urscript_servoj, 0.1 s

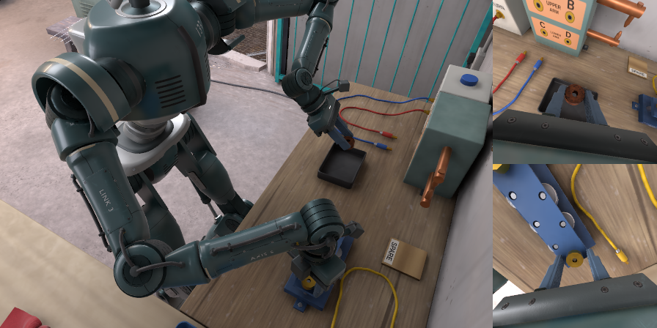R joints 55 27 -54 84 56 -103 154, 515 -162 64, 0 0 -100, 94 -35 0, 44. L joints 86 58 -113 135 -156 80 102, 440 234 110, 69 14 -71, 19 -98 -1, 35. Torso joints 374. Base. Camera 596 -517 768, -37 59 -72, 86 52 -2
servoj([0.9557, 0.4636, -0.9354, 1.4722, 0.9786, -1.7971, 2.6923]) # right
rq_move(153) # right
servoj([1.5002, 1.0148, -1.9650, 2.3536, -2.7287, 1.3885, 1.7790]) # left
rq_move(173) # left
set_torso([0.374])
set_base([0.000, 0.000, 0.0000])

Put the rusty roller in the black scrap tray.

servoj([0.9563, 0.4639, -0.9339, 1.4741, 0.9789, -1.7989, 2.6944]) # right
rq_move(150) # right
servoj([1.4969, 1.0114, -1.9647, 2.3518, -2.7307, 1.3928, 1.7843]) # left
rq_move(255) # left
set_base([0.000, 0.000, 0.0001])
